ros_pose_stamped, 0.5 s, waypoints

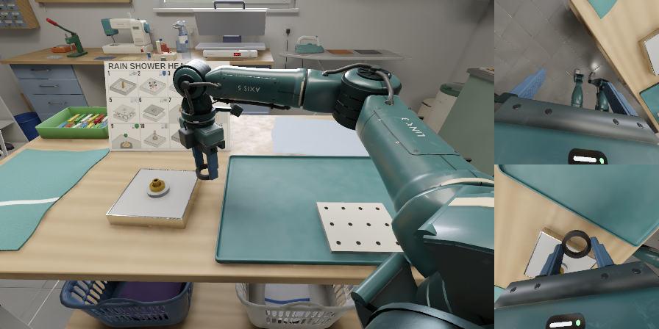R 526 -222 106, 0 -1 -100, -100 -9 0, 52. L 480 244 254, 0 0 -100, 0 -100 0, 110. Base. Head -35 36. Camera 101 -50 439, 67 -46 -59, -57 -82 0
right_pose: {position: {x: 0.5258, y: -0.2220, z: 0.1056}, orientation: {x: 0.740, y: -0.673, z: 0.002, w: 0.002}}
right_gripper: {position: 0.0518}
left_pose: {position: {x: 0.4804, y: 0.2441, z: 0.2536}, orientation: {x: -1.000, y: -0.001, z: 0.000, w: 0.001}}
left_gripper: {position: 0.1100}
base: {forward: 0.0000, left: 0.0000, turn_left: 0.000}
head: {pan: -0.603, tilt: 0.626}

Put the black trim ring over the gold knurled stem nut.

right_pose: {position: {x: 0.5840, y: -0.1286, z: 0.1006}, orientation: {x: 0.750, y: -0.661, z: -0.001, w: 0.001}}
right_gripper: {position: 0.0423}
left_pose: {position: {x: 0.4806, y: 0.2447, z: 0.2531}, orientation: {x: -1.000, y: -0.001, z: 0.000, w: 0.000}}
base: {forward: 0.0001, left: 0.0001, turn_left: 0.000}
